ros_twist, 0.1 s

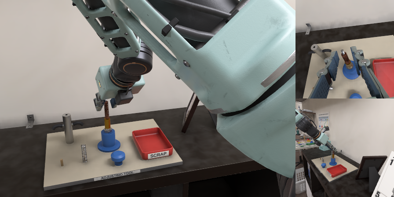R 633 124 154, 74 15 -66, 20 -98 0, 32. Camera -97 190 466, 90 -22 -38, -25 -97 -1

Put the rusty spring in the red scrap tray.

twist: {linear: {x: 0.000, y: 0.000, z: 0.000}, angular: {x: 0.00, y: 0.00, z: 0.00}}
gripper: {position: 0.009}
